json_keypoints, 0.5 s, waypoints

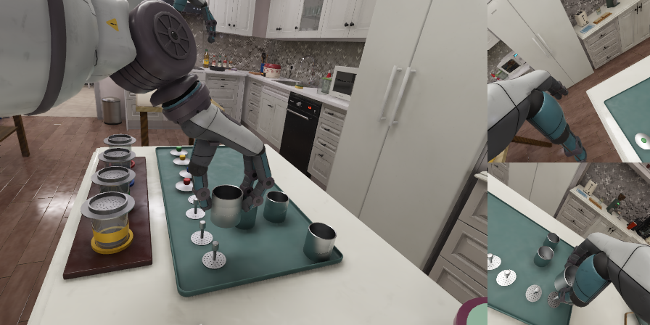R 751 -439 120, 1 -1 -100, 100 -4 1, 45, tips 22 24 153, 30 88 155, 6 90 154. L 818 189 384, 0 0 -100, -100 0 0, 119, tips 22 14 152, 30 -130 154, 6 -130 154. Camera 607 -798 353, 39 83 -39, 92 -38 11
{"right": {"points": [750.3, -438.6, 240.4, 719.2, -437.9, 120.1, 783.8, -440.7, 120.8], "thumb": [21.6, 23.7, 153.2], "index": [30.1, 88.0, 154.7], "middle": [5.5, 89.6, 154.2]}, "left": {"points": [818.1, 189.0, 503.8, 748.7, 189.1, 383.7, 887.7, 188.9, 383.8], "thumb": [21.5, 13.6, 151.9], "index": [29.9, -129.6, 153.6], "middle": [5.8, -130.1, 154.5]}}

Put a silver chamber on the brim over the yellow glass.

{"right": {"points": [623.3, -386.4, 275.8, 598.6, -385.8, 155.8, 648.3, -387.8, 155.9], "thumb": [21.9, 33.5, 151.6], "index": [29.8, 81.7, 153.7], "middle": [5.7, 86.3, 153.4]}, "left": {"points": [818.4, 189.1, 503.6, 749.1, 189.3, 383.5, 888.1, 189.2, 383.7]}}
